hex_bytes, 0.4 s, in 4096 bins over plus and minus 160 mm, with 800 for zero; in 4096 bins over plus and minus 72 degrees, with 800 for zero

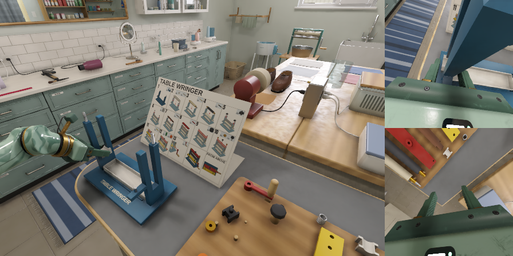R 515 235 241, 1 100 -1, -33 1 94, 60. L -321 430 511, 44 66 61, 81 0 -59, 41. Base. Head 8 33. Camera 519, 0 55 84, 100 0 0

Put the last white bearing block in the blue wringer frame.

87382B9BA82F783A9473C82981F4DB8067507FCA05800800800800800
